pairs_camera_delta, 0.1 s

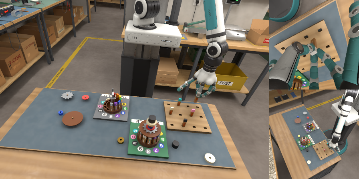R 337 23 871, -8 79 60, 10 61 -79, 6, tips 0 -11 146, 98 -32 140, 6 9 147, -7 9 146, -99 -32 140. Base. Camera 639, 8 -79 -60

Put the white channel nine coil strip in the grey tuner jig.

position x=-47 y=-16 z=-22 rotation rx=+1.3 ry=-11.9 rz=-9.0 grip=-6 thumb thumb_x=+0 thumb_y=+13 thumb_z=-8 index index_x=-7 index_y=+2 index_z=+4 middle middle_x=-7 middle_y=-10 middle_z=-7 ring ring_x=+6 ring_y=-9 ring_z=-6 little little_x=+5 little_y=+2 little_z=+3 | base forward=+0 left=+0 turn_left=+0.0
